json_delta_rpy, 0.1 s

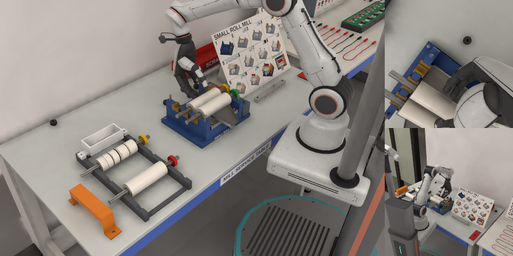R 537 25 935, -79 19 -58, 56 -15 -82, 58, tips 21 27 176, 34 107 178, 9 106 178, -14 56 92, -30 55 84. Base. Camera -81 1126 1762, 40 -67 -63, -86 -51 0

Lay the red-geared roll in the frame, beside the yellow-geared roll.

{"arm": {"position": {"x": 0.2, "y": 1.0, "z": 17.0}, "grip": 0.37}}
